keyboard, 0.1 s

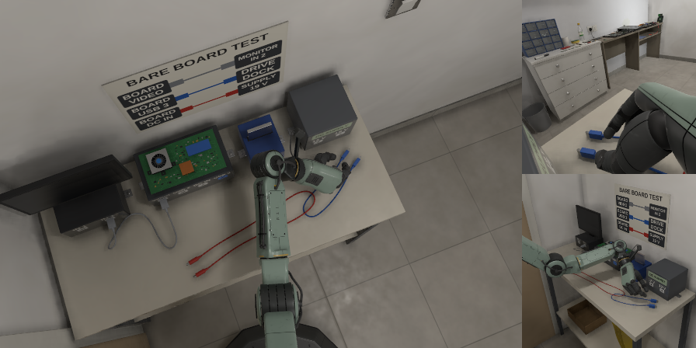R 214 1364 396, 43 74 52, 77 0 -63, 10, tips 19 36 148, 21 76 150, 8 53 90, -13 48 80. Camera 1418, 0 97 26, 100 0 0

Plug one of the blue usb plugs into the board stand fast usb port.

> d4 f4 w6
